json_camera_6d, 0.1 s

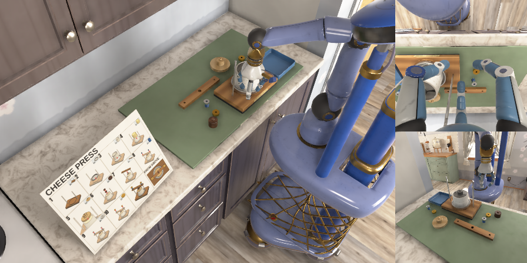R 208 -165 1467, -1 62 78, -96 23 -19, 52, tips 0 -34 146, 29 17 146, -29 17 146. Base. Camera 1231, -1 -62 -78
{"arm": {"position": [0.208, -0.165, 1.467], "rotation": [0.295, 0.750, -0.592, -0.956, 0.227, -0.188], "gripper": 0.052, "thumb": [0.000, -0.034, 0.146], "index": [0.029, 0.017, 0.146], "middle": [-0.029, 0.017, 0.146]}, "base": [0.000, 0.000, 0.000]}

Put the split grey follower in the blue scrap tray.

{"arm": {"position": [0.237, -0.206, 1.483], "rotation": [0.294, 0.748, -0.595, -0.956, 0.234, -0.178], "gripper": 0.052, "thumb": [0.000, -0.034, 0.146], "index": [0.029, 0.017, 0.146], "middle": [-0.030, 0.018, 0.146]}, "base": [0.000, 0.000, 0.000]}
